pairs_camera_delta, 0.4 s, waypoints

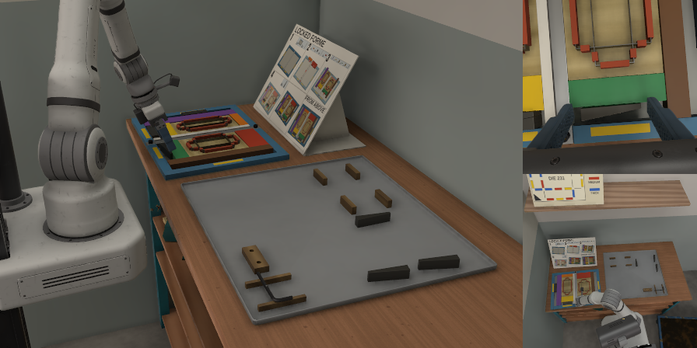R -257 -93 1693, 32 80 51, 37 39 -84, 88. Base. Camera 692, -1 -90 -43

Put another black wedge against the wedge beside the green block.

position x=+53 y=-11 z=-60 rotation rx=-1.2 ry=-8.7 rz=-1.7
